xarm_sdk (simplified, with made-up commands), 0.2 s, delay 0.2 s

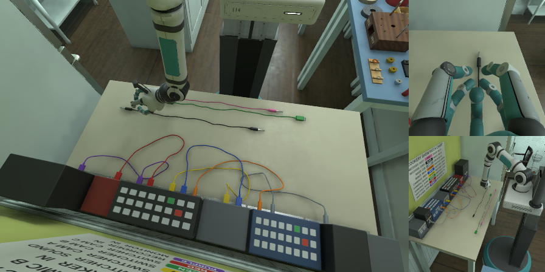R 437 -417 67, 3 -82 -57, -60 44 -66, 25, tips 0 -28 146, 27 -9 147, 7 10 147, 12 -17 93, -11 -4 146. Base. Camera 819 6 735, -39 -15 -91, -21 97 -7
arm.set_servo_cartesian([437.4, -416.7, 67.0, -130.9, -28.7, -155.4])
arm.set_gripper_position(133)
arm.move_thumb(0.0, -28.1, 146.4)
arm.move_index(27.3, -9.2, 146.7)
arm.move_middle(7.2, 10.0, 147.0)
arm.move_ring(12.0, -16.9, 92.9)
arm.move_little(-11.1, -3.6, 146.4)
base.move(0.0, 0.0, 0.0)

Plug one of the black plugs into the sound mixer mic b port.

arm.set_servo_cartesian([434.0, -428.9, 44.3, -131.0, -28.7, -156.9])
arm.move_thumb(0.0, -28.0, 146.8)
arm.move_index(27.4, -9.1, 145.9)
arm.move_middle(7.2, 9.9, 147.0)
arm.move_ring(11.9, -16.8, 92.9)
arm.move_little(-11.1, -3.7, 146.3)
base.move(0.3, -0.2, 0.0)
